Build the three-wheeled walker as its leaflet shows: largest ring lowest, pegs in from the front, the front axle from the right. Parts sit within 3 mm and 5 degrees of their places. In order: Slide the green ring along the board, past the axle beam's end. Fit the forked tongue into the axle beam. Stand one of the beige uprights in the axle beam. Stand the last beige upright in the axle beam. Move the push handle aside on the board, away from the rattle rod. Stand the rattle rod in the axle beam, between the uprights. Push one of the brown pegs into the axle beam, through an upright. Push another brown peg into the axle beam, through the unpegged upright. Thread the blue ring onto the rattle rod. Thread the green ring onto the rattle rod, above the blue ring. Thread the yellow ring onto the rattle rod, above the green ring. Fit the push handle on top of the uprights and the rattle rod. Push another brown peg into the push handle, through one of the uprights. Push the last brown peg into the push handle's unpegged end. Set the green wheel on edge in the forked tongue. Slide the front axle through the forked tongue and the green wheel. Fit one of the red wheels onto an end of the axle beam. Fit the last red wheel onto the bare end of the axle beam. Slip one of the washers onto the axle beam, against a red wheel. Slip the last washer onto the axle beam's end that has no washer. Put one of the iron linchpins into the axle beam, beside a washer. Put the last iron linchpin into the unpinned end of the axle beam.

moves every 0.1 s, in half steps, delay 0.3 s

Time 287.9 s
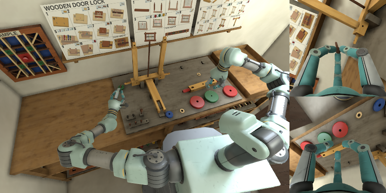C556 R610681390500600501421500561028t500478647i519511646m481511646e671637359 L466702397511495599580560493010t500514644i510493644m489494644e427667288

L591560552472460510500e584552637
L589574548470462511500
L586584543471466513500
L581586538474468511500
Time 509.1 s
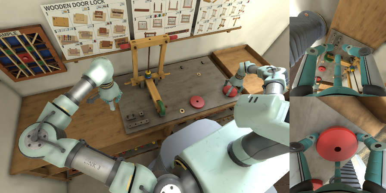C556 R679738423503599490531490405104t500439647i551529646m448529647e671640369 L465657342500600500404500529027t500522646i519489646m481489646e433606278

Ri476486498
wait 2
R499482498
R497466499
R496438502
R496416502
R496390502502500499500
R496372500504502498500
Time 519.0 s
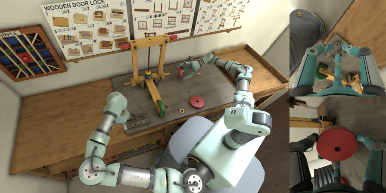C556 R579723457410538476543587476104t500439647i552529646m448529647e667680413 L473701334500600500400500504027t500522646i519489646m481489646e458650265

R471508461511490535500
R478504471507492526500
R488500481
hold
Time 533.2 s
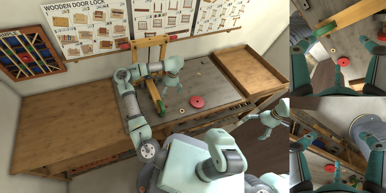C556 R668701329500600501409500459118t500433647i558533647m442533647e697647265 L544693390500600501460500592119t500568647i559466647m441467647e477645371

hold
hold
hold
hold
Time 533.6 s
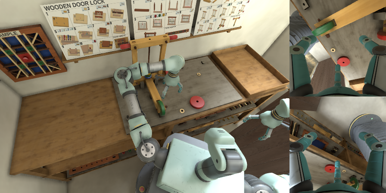C556 R668701329500600500409500459118t500433647i558533647m442533647e697647265 L545693390500600500460500592119t500568647i559466647m441467647e477645371

hold
L526514507500508500500
L555530514500514500500
L585546520500520500500
L603554525500522500500
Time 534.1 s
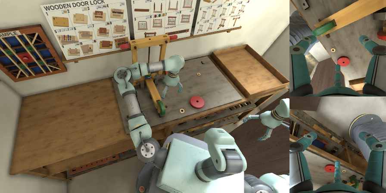C556 R668701329500600500409500459118t500433647i558533647m442533647e697647265 L545693390500600500460500592119t500568647i559466647m441467647e477645372

L614558523500522500500
L617560520502522499500
L618562517502522499500
L617560515502522499500
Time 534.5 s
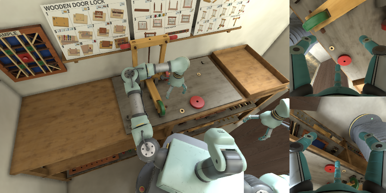C556 R668701329500600500409500459118t500433647i558533647m442533647e697647265 L558701393500600500470500595119t500568647i559466647m441467647e492651377

L619560512502522499500
L619558507502522499500
L621558502502524499500
L618556497502524499500
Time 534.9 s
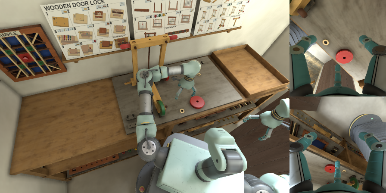C556 R668701329500600500409500459118t500433647i558533647m442533647e697647265 L577711397500600500482500598119t500568647i559466647m441467647e511659380

L608550490502524499500
L590542486502522499500
L560526489
hold
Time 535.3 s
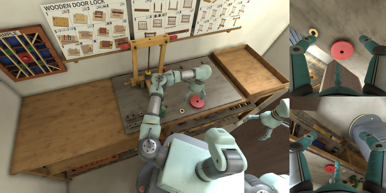C556 R669701329500600500409500459118t500433647i558533647m442533647e697647265 L597720397499600500495500600119t500568647i559466647m441467647e531666377

hold
hold
L496498497499500498500
hold
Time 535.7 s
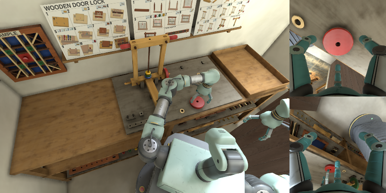C556 R669701329500600500409500459118t500433647i558533647m442533647e697647265 L607725396499600501503500600119t500568647i559466647m441467647e539669375

hold
L498516496
L498536496500502500500
L498556496
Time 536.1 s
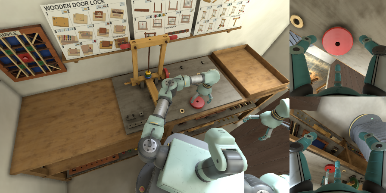C556 R668701329500600500409500459118t500433647i558533647m442533647e697647265 L607725396500600500503500600119t500568647i559466647m441467647e539670375

L499562498
L499556498
L499544498
L496526497
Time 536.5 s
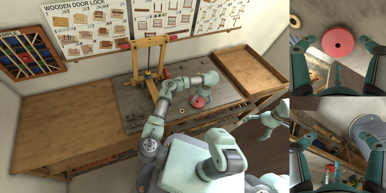C556 R668701329500600500409500459118t500433647i558533647m442533647e697647265 L607731396500600500504500600119t500568647i559466647m441467647e539675375

hold
hold
Lt500495500i496502500m503501500
Lt500494500m504502500
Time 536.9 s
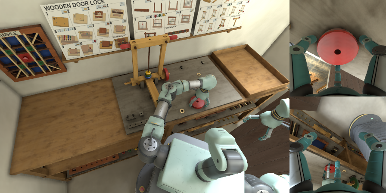C556 R668701329500600500409500459118t500433647i558533647m442533647e697647265 L607738396500600500504500600119t500568647i559466647m441467647e539679374

L497496499i495502500m504502500
Li495502500m504502500
Li496503500m504502500
Lt500498500i500501500m504502500
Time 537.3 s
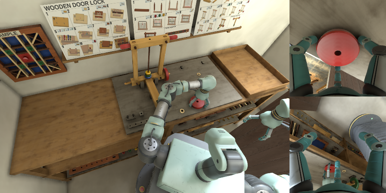C556 R668701329500600500409500459118t500433647i558533647m442533647e697647265 L607739395500600500504500600112t500563647i556468647m444468647e539679374

Lt500497500m504502500
Lt500495500i491505500m507504500
Lt500489500i481510500m516509500
Lt500483500i474514498m523514499
Lt500483500
Lm523512498
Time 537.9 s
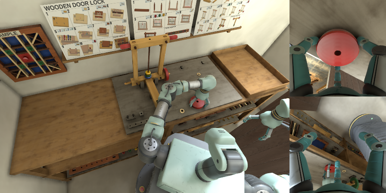C556 R668701329500600500409500459118t500433647i558533647m442533647e697647265 L607739396500600500504500600104t500561647i552470646m448470647e539679374

Li477513498
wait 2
L497488499
L497476499
L497456499
L496444497
L496446497
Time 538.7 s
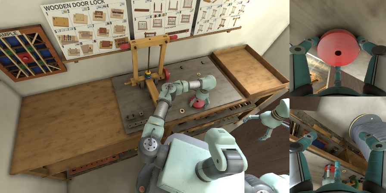C556 R668701329500600500409500459118t500433647i558533647m442533647e697647265 L607738396500600500504500600103t500561647i551471647m449471647e539678374

L496456497
L498474496
L499484498
hold
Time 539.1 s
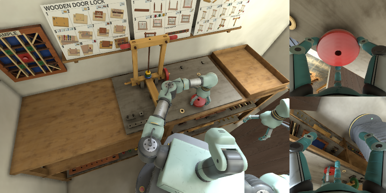C556 R668701329500600500409500459118t500433647i558533647m442533647e697647265 L607731396500600500504500600103t500561647i551471647m449471647e539673375

hold
hold
B500501500
B498509500
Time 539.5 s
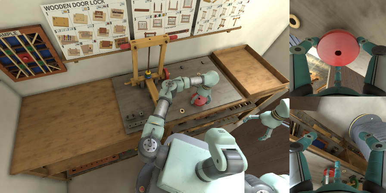C556 R668701329500600500409500459118t500433647i558533647m442533647e697647265 L607729396500600500504500600103t500561647i551471647m449471647e539672375

B495523500
B492538500
B490549500
B489554500
L495496498499500498500 B490552500
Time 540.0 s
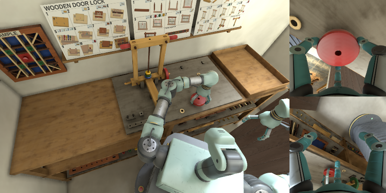C556 R664701330499600501409499460118t500433647i558533647m442533647e689647266 L603729396499600500504500600103t500561647i551471647m449471647e530672376

B492543500
B494529500
hold
hold
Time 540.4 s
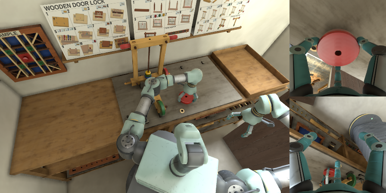C556 R640700334501600500409501459118t500433647i558533647m442533647e668647270 L578728401501600500504500600103t500561647i551471647m449471647e510672380

hold
hold
L491496500
hold
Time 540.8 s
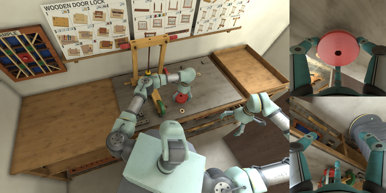C556 R637701335500600500409500460118t500433647i558533647m442533647e665647270 L575729401500600500504500600103t500561647i551471647m449471647e507672380

hold
hold
hold
hold
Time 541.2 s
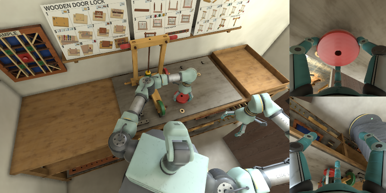C556 R636700335500600500409500459118t500433647i558533647m442533647e665647270 L574728401500600500504500600103t500561647i551471647m449471647e507672380

hold
Li477514498m523511498
hold
hold
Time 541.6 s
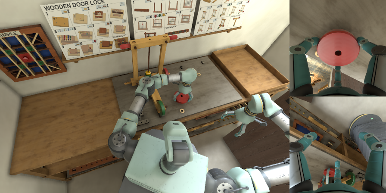C556 R637701335500600500409500460118t500433647i558533647m442533647e665647270 L575729401500600500504500600103t500561647i551471647m449471647e507672380

L492492497501500497500
L482484500503502494500
L462468502509504484500
L441450504516508474500
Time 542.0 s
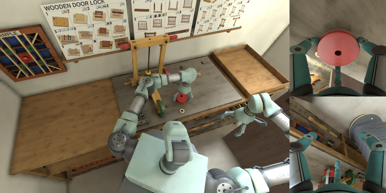C556 R636701335500600500409500459118t500433647i558533647m442533647e665647270 L575729401500600500504500600103t500561647i552471647m449471647e507672380

L422436507521510466500
L411430506523512463500
L408430506527512461500
L408436506527512461500
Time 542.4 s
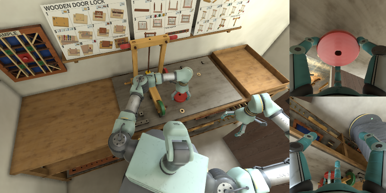C556 R636701335500600500409500459118t500433647i558533647m442533647e665647270 L568723402512599507507493599103t500561647i552471647m449471647e492672384

L410442505530512462500
L412448504530512462500
L412456504532510463500
L412462504533510464500
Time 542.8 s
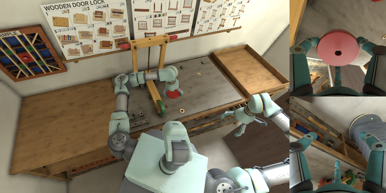C556 R636701335500600500409500459118t500433647i558533647m442533647e665647270 L554712404534592520510476597103t500561647i552471647m449471647e466674385

L413472503534510466500
L415478502536510465500
L415486502537510467500
L415492502538508469500
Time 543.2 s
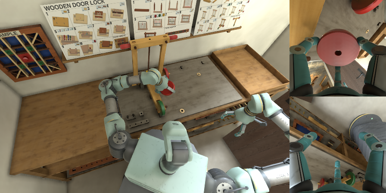C556 R636701335500600500409500459118t500433647i558533647m442533647e665647270 L541706405552579533508457590103t500561647i552471647m449471647e444681379

L413500503539510471500
L415506502541510471500
L412514501543512475500
L412518501544512477500
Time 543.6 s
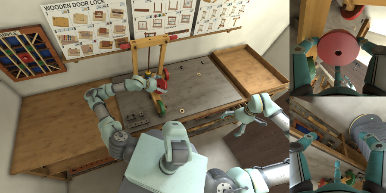C556 R636701335500600500409500459118t500433647i558533647m442533647e665647270 L528704406567560544503439579103t500561647i552471647m449471647e423689366

L408524501545512478500
L407530504545514478500
L411532502543516482500
L417532501538516487500
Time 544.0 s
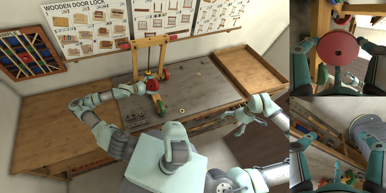C556 R636701335500600500409500459118t500433647i558533647m442533647e665647270 L514707407576539551498422562103t500561647i552471647m449471647e405688348

L425532499534516491500
L419536500535518493500
L406542502537520494500i476512498m522513499
L390544506542522494500
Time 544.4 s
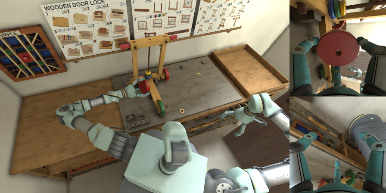C556 R636701335500600500409500459118t500433647i558533647m442533647e665647270 L501711409583521551496410543103t500561647i552471647m449471647e397683337

L380544509543524495500
L374542510542524498500
L374540510539526502500
L391534508533522503500
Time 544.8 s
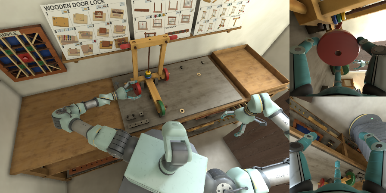C556 R636701335500600500409500459118t500433647i558533647m442533647e665647270 L485718410589508545497403523103t500561647i551470647m448471647e394683332

L415526506524518503500
L449516502514512501500i477514498m524512498
hold
L493498499
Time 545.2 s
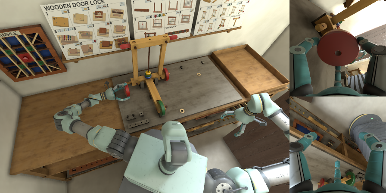C556 R636700335500600500409500459118t500433647i558533647m442533647e665647270 L466724412594501534500400503103t500561647i551470647m448471647e396689332

hold
L501496497
hold
hold
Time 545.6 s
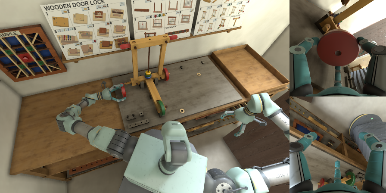C556 R636700335500600500409500459118t500433647i558533647m442533647e665647270 L463726412595500531500400500103t500561647i551470647m448471647e397691332

hold
L503494496
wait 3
L498496513502500499500
L493498529
L489500544
L488502549
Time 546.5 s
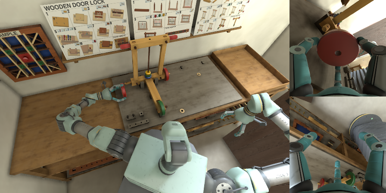C556 R636700335500600500409500459118t500433647i558533647m442533647e665647270 L463725412595500531500400500103t500561647i551470647m448471647e397692332

L488502549499502498500
L487502548
L488502542
L490500537502500499500
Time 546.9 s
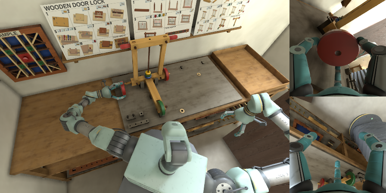C556 R636701335500600500409500459118t500433647i558533647m442533647e665647270 L462726419595500531500400500103t500561647i551470647m449471647e401698337

L494498523
hold
hold
hold
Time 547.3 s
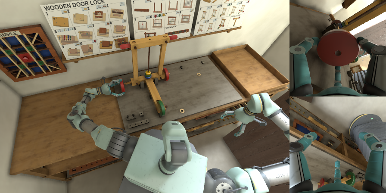C556 R636701335500600500409500459118t500433647i558533647m442533647e665647270 L460727426595499530499400500103t500561647i551470647m449471647e407703343

hold
L504498498
L506498499
L512498501
L513498500
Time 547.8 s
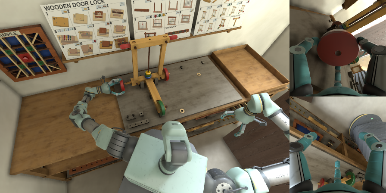C556 R636700335500600500409500459118t500433647i558533647m442533647e665647270 L459727427595498530499400499103t500561647i551470647m449471647e407703343

L514496501
L514496501
L514496501
L514496501
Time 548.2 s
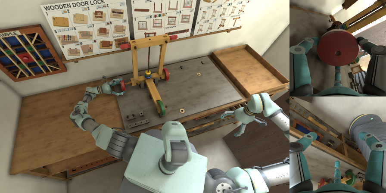C556 R636701335500600500409500459118t500433647i558533647m442533647e665647270 L461727428595498530499400499103t500561647i551470647m449471647e408703343

L514496501
L514496501
L514496501
L514496501
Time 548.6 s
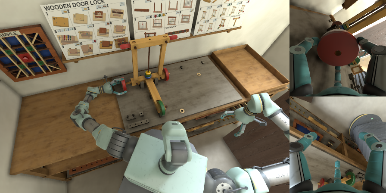C556 R636701335500600500409500459118t500433647i558533647m442533647e665647270 L463727428595498530499400499103t500561647i551470647m449471647e408704344

L516496501
L516496501
L515496503
L515496503
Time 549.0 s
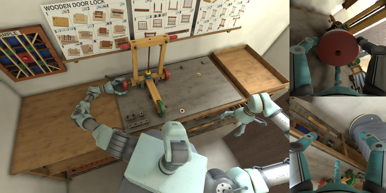C556 R636701335500600500409500459118t500433647i558533647m442533647e665647270 L465727429595498530499400499103t500561647i551470647m449471647e409704344

L514496501
L514496501
L514496501
L514496501
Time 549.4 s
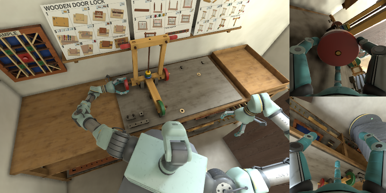C556 R636701335500600500409500459118t500433647i558533647m442533647e665647270 L468727430595498530499400499103t500561647i551470647m449471647e410705345

L514496501
L514496501
L514496501
L514496501
